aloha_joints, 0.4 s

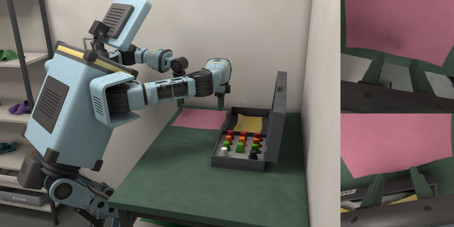R joints 125 26 -95 61 95 -88 -90, 655 -214 74, 0 1 -100, 82 58 0, 46. L joints 130 3 -100 74 100 -83 16, 537 -38 76, 0 1 -100, -81 -58 -1, 45. Torso joints 344. Base. Camera -531 -1394 718, 55 75 -37, 79 -61 -5
[2.262, 0.044, -1.749, 1.295, 1.752, -1.457, 0.279, 0.41, 2.175, 0.447, -1.658, 1.064, 1.654, -1.537, -1.572, 0.42, 0.344, 0.000, 0.000, 0.000]

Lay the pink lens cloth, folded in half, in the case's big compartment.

[2.202, 0.002, -1.787, 1.229, 1.721, -1.402, 0.272, 0.41, 2.114, 0.436, -1.662, 1.073, 1.620, -1.481, -1.563, 0.42, 0.342, 0.000, 0.000, 0.000]
